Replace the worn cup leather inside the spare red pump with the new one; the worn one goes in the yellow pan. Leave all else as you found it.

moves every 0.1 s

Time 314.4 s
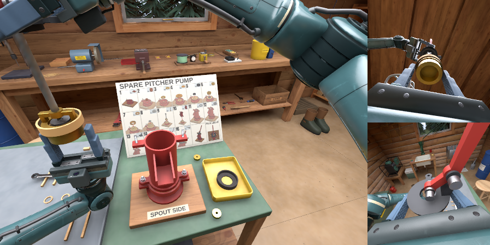C535 R438507309413540473469496595091e554516315 L442549312500400500400500490067e393588257 E489534

L501499499500554500500e495487508
L501499499500543500500
L501499499500522500500
hold
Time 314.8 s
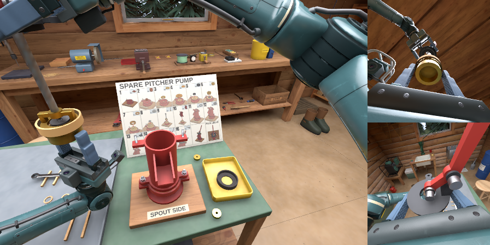C535 R438507310413540473469496595091e554516315 L442549312500400501408500539067e391584259 E489534

hold
hold
hold
hold
L500500499500500500484
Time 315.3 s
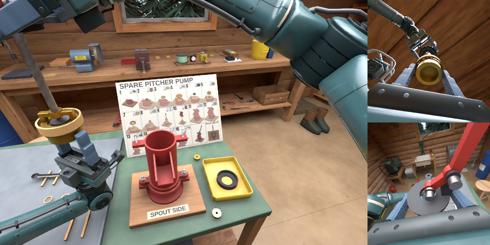C535 R438507310413540473469496595091e554516315 L442549312500400501408500538067e391585259 E489534

hold
hold
L501499499
L501499499500491500500
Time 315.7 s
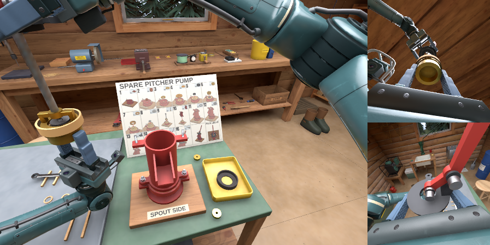C535 R438507310413540473469496595091e554516315 L442549312500400501408500538058e391585259 E489534

L501499499500470500500
L501499499500452500504
L501500499501445500500e504510494
L500500499501445501500
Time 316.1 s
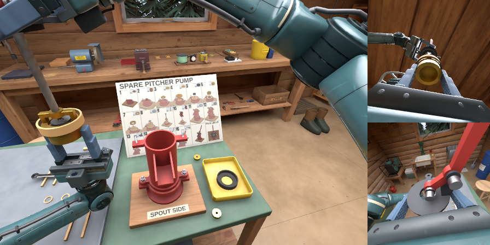C535 R438507310413540473468496595091e554516315 L442549312499400501402500479058e393588257 E489534

L500500499500444501500
L501499499500444501500
L501499499500444500500e506511493
L501500500500444501500
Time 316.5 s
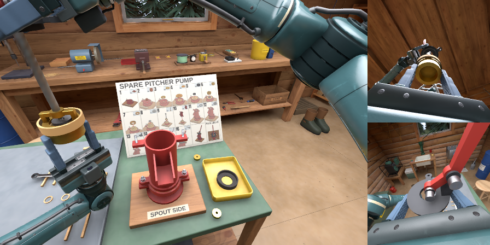C535 R438507310413540473469496595091e554516315 L442549311499400500449500414058e395593253 E489534

L501500500500444501500
L501500499500444501500
L501500499499445500500e509512491
L501500499499444500500
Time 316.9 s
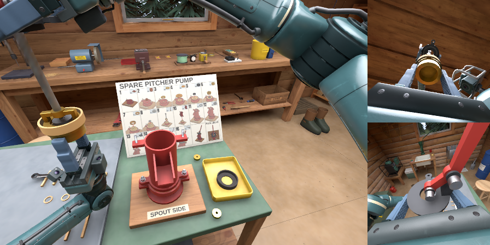C535 R438507310413540473469496595091e554516315 L442549311500400500528500404058e399599250 E489534

L501500500500444500500
L500500500500444500500
L500500499500444500500e513513491
L501500499499445500500
